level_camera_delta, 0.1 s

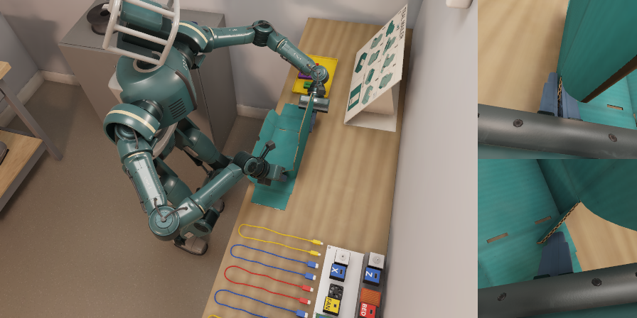R 46 1154 730, 56 80 21, 78 -42 -47, 0. L 159 1161 948, -25 53 -81, -96 -1 29, 3. Base. Camera 1198, -7 81 58, 100 9 0

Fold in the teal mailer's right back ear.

R499501541491503496500 L501501500500499500497 B500500500
